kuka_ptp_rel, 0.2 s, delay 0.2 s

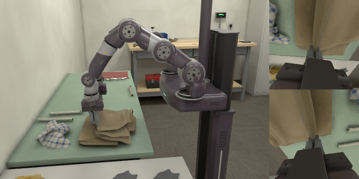R joints -16 51 -2 94 1 38 -72, 495 -59 248, -2 1 -100, 100 -4 -2, 11. L joints -5 52 -6 99 0 37 -88, 501 152 247, -4 0 -100, -100 5 4, 9. Torso joints 718. Base. Camera 380 1181 759, -6 -94 -32, -100 8 -2

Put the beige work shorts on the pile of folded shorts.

R: PTP_REL {A1 0.16, A2 1.85, A3 -0.18, A4 -2.07, A5 0.03, A6 0.62, A7 -0.18}
R: GRIP(7.0)
L: PTP_REL {A1 0.14, A2 1.80, A3 0.00, A4 -1.96, A5 0.22, A6 0.18, A7 -0.30}
L: GRIP(5.8)
